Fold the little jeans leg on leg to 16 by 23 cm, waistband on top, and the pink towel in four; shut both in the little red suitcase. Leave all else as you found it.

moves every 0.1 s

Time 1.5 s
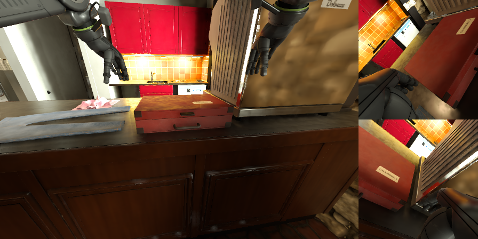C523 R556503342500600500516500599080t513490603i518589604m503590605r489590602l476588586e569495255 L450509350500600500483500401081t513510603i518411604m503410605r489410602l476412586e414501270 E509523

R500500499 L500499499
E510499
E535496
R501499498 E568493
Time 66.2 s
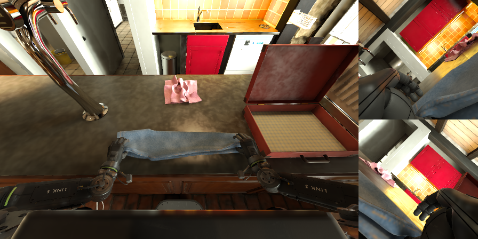C552 R570634317492577564491436576036t513515604i518563605m503563605r489563602l477565592e627569240 L437633312500576564500564424035t512485604i518437605m503437606r489436602l476434592e375575247 E500552

Re495494502 Le506490504
Re494494502 Le506490504
Re494493502 Le506489504
Re494493502 Le506490503
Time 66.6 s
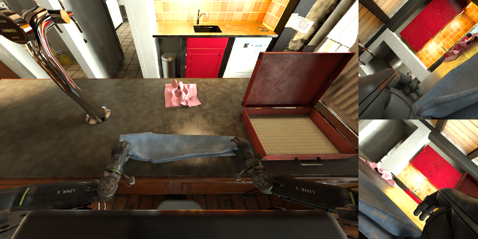C552 R570643317492577564490436576036t513515604i518563605m503563605r489563602l477565592e625576241 L437643312500576564500564424035t512485604i518437605m503437606r489436602l476434592e377581249 E500552

R500499499e495493502 Le506491503
Re495494502 Le505492502
L500499498
R500498498
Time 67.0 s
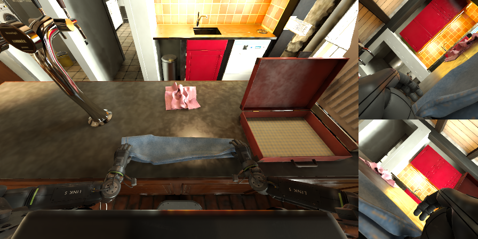C552 R570649317492577564491436576036t513515604i518563605m503563605r489563602l477565592e623580242 L437649312500576564500564424035t512485604i518437605m503437606r489436602l476434592e379584250 E500552

R500499498
L500498499
R500499499
hold
hold
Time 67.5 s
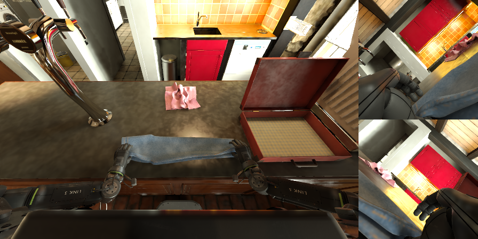C552 R570649317492577564490436576036t513515604i518563605m503563605r489563602l477565592e623580242 L437648312500577564500564423035t512485604i518437605m503437606r489436602l476434592e379584250 E500552

R500499491501500500500t500498500i500503500m500503500r500503500l500503500 L500499492t500502500i500498500m500498500r500498500l501498500
R500498482t500493500i500507500m500507500r500508500l500507500 L499499483501500500500t500507500i500493500m500492500r500493500l501493500e499500488
R502497469502500500500i500507500 L497498471t500507500r500493500e497498481
R504496462501500500500 L494497466e495495475
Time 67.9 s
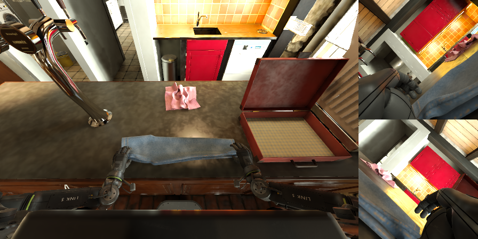C552 R571649310492576565490435575047t513509604i518570605m503570605r489570602l476572592e624579240 L436649306500576565500565424048t512490604i518431605m503430606r489430602l477428592e379584246 E500552

R504492469496500500500 L489493474495502500500l500499500e490483479
R504488483491499499500 L486489488490503500500
R504483497486497498500 L482485500485504500500
R503481503484496497500 L481483504483504501500
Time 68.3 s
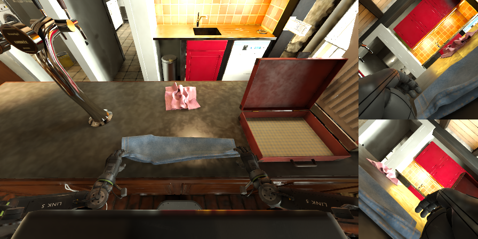C552 R572645305492583556488444582049t513508604i518570605m503570605r489571602l477572592e626571238 L431645302502583555497555417050t512492604i518430605m503429606r489429602l477427592e375576241 E500552

R503482504484495497500 L481484506483504501500
R502486503484494497500 L484487505484506501500
R502490505485492496500 L486490507486508502500
R502493507486491496500 L486493509486509503500
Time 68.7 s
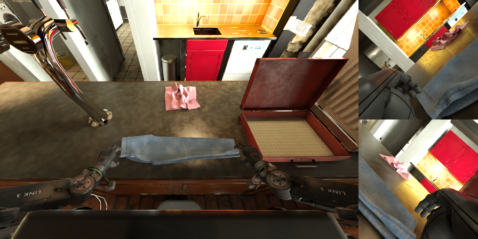C552 R573641306493592538480461590050t513508604i518570605m503570605r489571602l477572592e629560238 L426642303503592538490538408050t512492604i518430605m503429606r489429602l477427592e371562240 E500552

R502494511487490495500 L487494512487510503500
R502495513487489495500 L487495515486510503500
R502496515487489495500 L488495516486511503500
R502496516487489496500 L489496517487511503500
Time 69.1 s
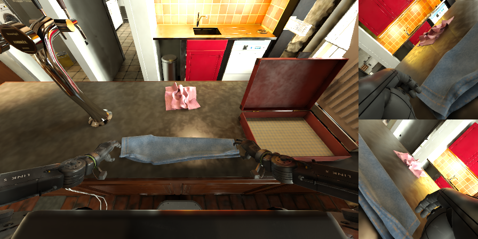C552 R574640310495597522466477591050t513508604i518570605m503570605r489571602l477572592e629557238 L421640308503598521477521405050t512492604i518430605m503429606r489429602l477427592e370555239 E500552

R501497515488489496500 L491496516487511502500
R500497514488488496500 L493496515487510502500
R499497512489488496500 L494496513489511502500
R499498509490487496500 L496497510491513502500
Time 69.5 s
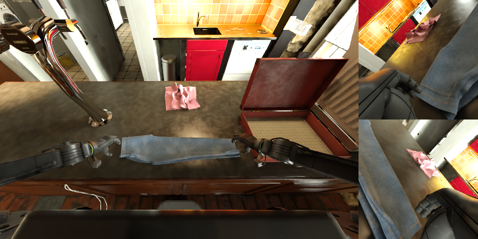C552 R574639314498600508453492588050t513508604i518570605m503570605r489571602l477572592e628559241 L418640313502600507464507407050t512492604i518430605m503429606r489429602l477427592e370555240 E500552

R499499506493485497500 L497497508494515501500
R499499503496483499500 L497498506497516501500
R499499503498482500500 L497498505499517501500
R500500503500482500500 L496498505500518501500
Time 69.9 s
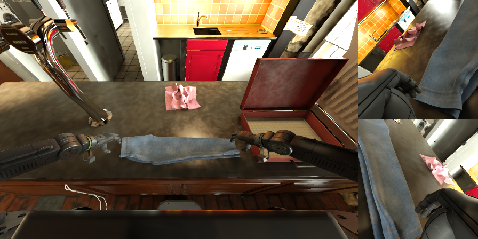C552 R574639316498600502437497577050t513508604i518570605m503570605r489571602l477572592e628561244 L417639315501600502447502415050t512492604i518430605m503429606r489429602l477427592e371556241 E500552

R500501503500482499500 L497498505500518500500
R500501503500483499500 L497498505500518500500
R500501503500483499500 L498498505500517500500
R500501503500482500500 L498499504500518500500
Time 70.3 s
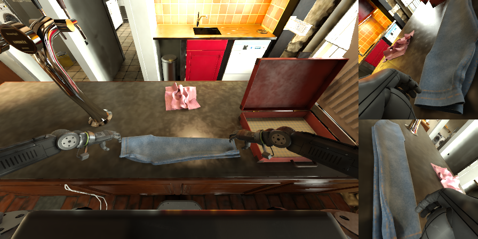C552 R574640317499600502424498565050t513508604i518570605m503570605r489571602l477572592e627563246 L416639317501600502432502426050t512492604i518430605m503429606r489429602l477427592e371558243 E500552

R500501502500482500500 L498499504500518500500
R500501502500482500500 L498499504500518500500
R500502502500482500500 L498498503500517501500
R500502502500482500500 L498498503500517501500
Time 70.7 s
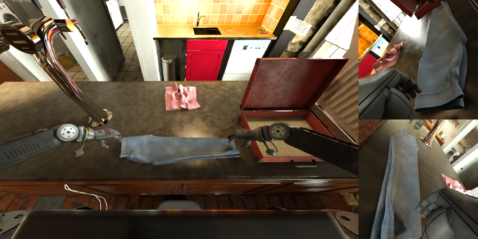C552 R574640318498600502410498544050t513508604i518570605m503570605r489571602l477572592e626566249 L416638319501600501417502444050t512492604i518430605m503429606r489429602l477427592e372561245 E500552

R500503502500482499500 L498498503500517501500
R500503501500482499500 L499499503500518500500
R500503501500483499500 L499499502499518500500
R500503501500483499500 L499499502500518500500
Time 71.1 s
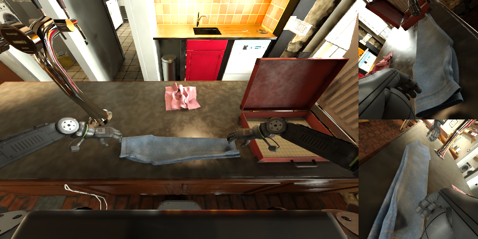C552 R574642319499600501403499524050t513508604i518570605m503570605r489571602l477572592e625569252 L415638320501600501407501463050t512492604i518430605m503429606r489429602l477427592e373565248 E500552

R500504501499483499500 L499499501500517501500
R500504500499483499500e493508515 L499500500500517501500
R500504500499484500500e494505513 L499499500499515501500
R500503499500486500500e494505512 L500499500499513501500
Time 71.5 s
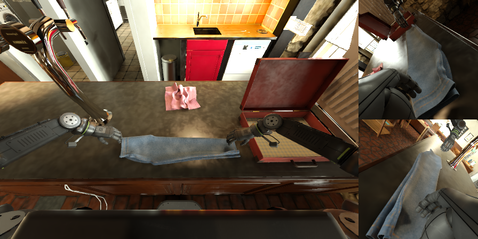C552 R574643320499600500400499504050t513508604i518570605m503570605r489571602l477572592e623572257 L415638321500600500402500482050t512492604i518430605m503429606r489429602l477427592e374568252 E500552

R500503499500489500500 L500499500500510501500
R500502499500492499500 L500499499500508500500
L500499499500505500500
R500500499500498500500
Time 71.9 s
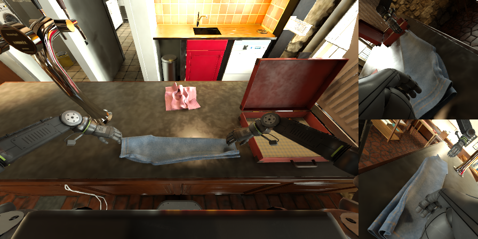C552 R574644320500600500400500496050t513508604i518570605m503570605r489571602l477572592e621574259 L415638321500600500400500491050t512492604i518430605m503429606r489429602l477427592e375570254 E500552

hold
hold
hold
R501501500
R503504501500500501500
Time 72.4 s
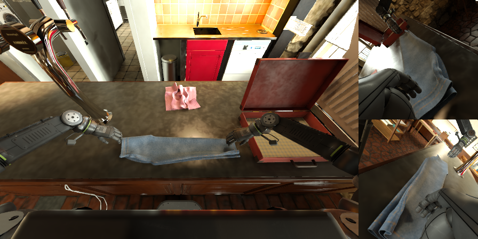C552 R574645320499600500400499495050t513508604i518570605m503570605r489571602l477572592e621574259 L415638321500600500400500491050t512492604i518430605m503429606r489429602l477427592e375570254 E500552

R504507502500500502500
R505509503500500503500
R505510503
R505511503500500503500
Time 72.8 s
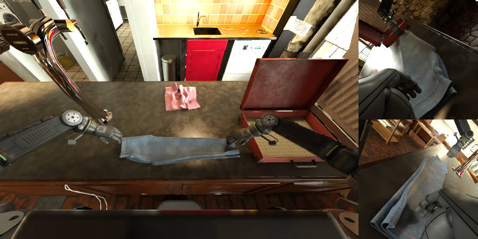C552 R576648321496600500400496495050t513508604i518570605m503570605r489571602l477572592e620576260 L415638321500600500400500491050t512492604i518430605m503429606r489429602l477427592e375570254 E500552

R504512502500500503500
R503512501500500503500
R502512500
R501512500
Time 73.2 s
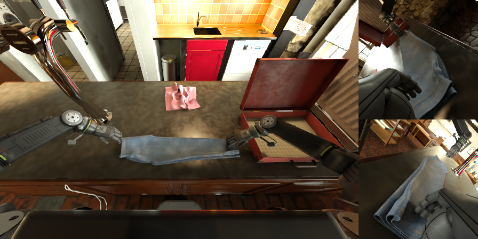C552 R577652322493600499400493495050t513508604i518570605m503570605r489571602l477572592e618579261 L415638321500600500400500491050t512492604i518430605m503429606r489429602l477427592e375570254 E500552

R501511499
R500510499
R500507499
R500505499
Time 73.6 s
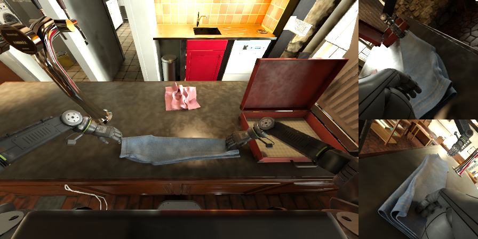C552 R577655322493600499400493495049t513508604i518570605m503570605r489571602l477572592e617581262 L415638321500600500400500491050t512492604i518430605m503429606r489429602l477427592e375570254 E500552

R500503499
hold
hold
Rt500504500i500497500m500498500r500497500l500497500
Rt500506500i500495500m500495500r500495500l500495500
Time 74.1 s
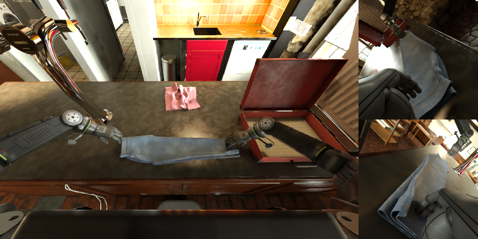C552 R577656322493600500400493495049t513508604i518569605m503570605r489570602l477571592e617581262 L415638321500600500400500491050t512492604i518430605m503429606r489429602l477427592e375570255 E500552

Ri500495500r500495500l500495500
Ri500495500r500495500l500495500
Rt500505500i500495500m500496500r500495500l500495500
Rt500505500i500495500m500496500r500495500l500495500
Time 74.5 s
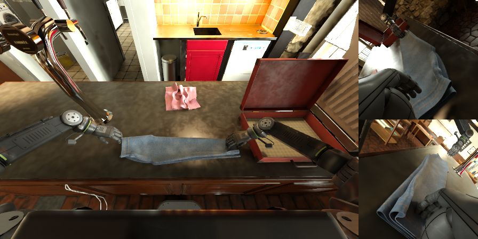C552 R577656322493600500400493495042t513512604i518566605m503567605r489564602l477564592e617581262 L415638321500600500400500491050t512492604i518430605m503429606r489429602l477427592e376570255 E500552

Ri500495500m500496500r500495500l500495500
Rt500505500i500495500m500496500r500495500l500495500
R502503498500500500500t500505500i500495500m500496500r500495500l500495500
Ri500495500m500496500r500495500l500495500
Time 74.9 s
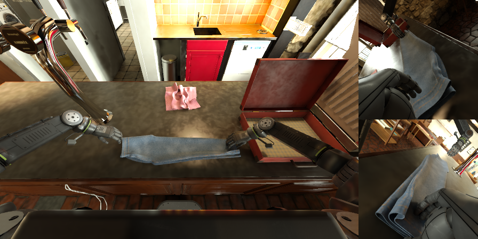C552 R577656322493600500400493495037t513515604i518564605m503565605r489559602l477559592e617581262 L415638321500600500400500491050t512492604i518430605m503429606r489429602l477427592e376570254 E500552

Rt500504500i500495500m500496500r500495500l500495500
Rt500505500i500494500m500496500r500495500l500495500
Rm500495500r500494500l500495500 L501499499
R502503499t500505500i500493499r500494500l500495500
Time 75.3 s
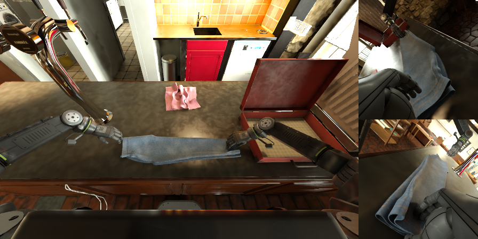C552 R577655322492600500400492495032t513518604i518562606m503563605r489553602l477553592e618581262 L415638321500600500400500491050t512492604i518430605m503429606r489429602l477427592e376570254 E500552

Rt500505500i500493499m500495500r500494500l500495500
Rt500505500i500493499m500495500r500494500l500495500
Rt500505500i500499500m500495500r500494500l500495500
Rt500505500m500495500r500494499l500495500
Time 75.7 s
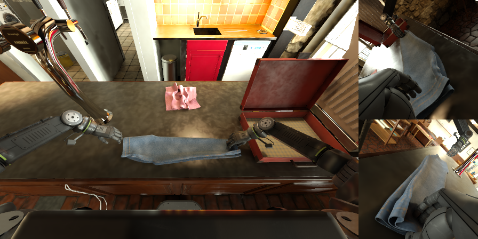C552 R576655322492600500400492495024t513523605i518560606m503560605r489546603l477546592e618581262 L415638321500600500400500491050t512492604i518430605m503429606r489429602l477427592e376570254 E500552

Rt500506500m500497500r500493499l500495500
Rt500506500m500499500r500493499l500495500
Rt500507500
Rt500508500m500499500r501497500
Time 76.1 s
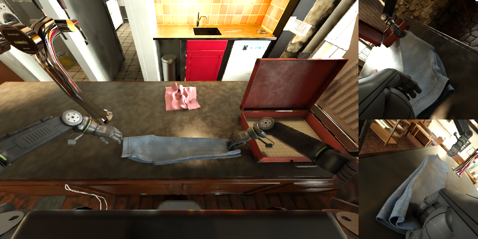C552 R577655322492600500400492495022t512526606i518561606m503560606r489539602l477541592e617581262 L415638321500600500400500491050t512492604i518430605m503429606r489429602l477427592e376570255 E500552

Rt500509499
Rt500509499m500499500
Rt502521492i499489497m500494498r500514499l499511500
Rt505534481i499480494m500489496l500514500
